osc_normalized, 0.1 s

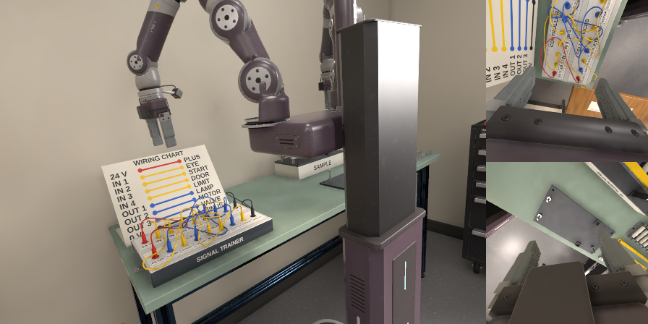R 300 -399 1180, 1 0 -100, 71 -71 1, 94. L 292 393 1160, 0 -8 -100, -100 -5 1, 94. Base. Camera -476 629 1240, 81 -54 -22, -57 -81 -12

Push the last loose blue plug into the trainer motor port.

[0.000, 0.000, 0.000, 0.000, 0.000, 0.000, -1.00, 0.017, 0.015, 0.025, 0.029, -0.003, -0.015, -1.00, 0.000, 0.000, 0.000]
